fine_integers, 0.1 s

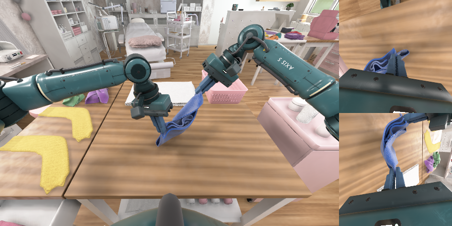R 544 -110 1022, 5 57 -82, 0 82 57, 5. L 428 29 947, -6 -25 -97, 37 89 -25, 3. Base. Head 0 40. Camera 114 0 1278, 77 0 -64, 0 -100 0
54424,-10982,102153,183,29531,9169,483,42786,2875,94679,-5955,-30443,4037,318,0,0,0,15,6995

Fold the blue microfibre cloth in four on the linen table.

54286,-11173,103556,314,29281,8952,0,43852,4840,97262,-5087,-30752,4851,0,1,-23,0,11,6995
